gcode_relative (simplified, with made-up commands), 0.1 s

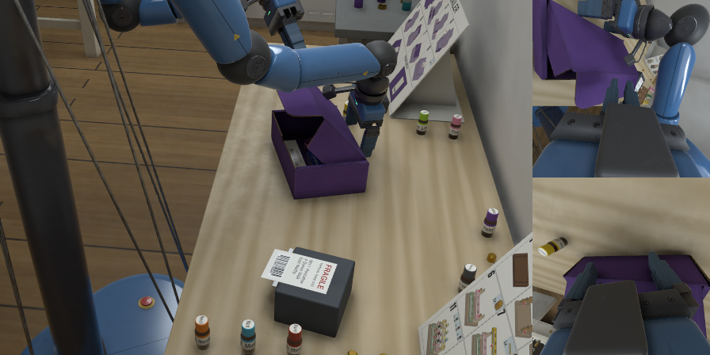R 570 -94 69, 4 24 -97, -15 -96 -24, 94. L 451 -6 254, 13 -75 -65, -5 -66 75, 14. Base. Camera -112 -1176 851, 32 75 -58, 93 -37 2

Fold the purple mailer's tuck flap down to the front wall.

T2 G91 G1 X-12.0 Y-6.8 Z-14.0 A0.4 B-3.6 C-2.2 S13.7
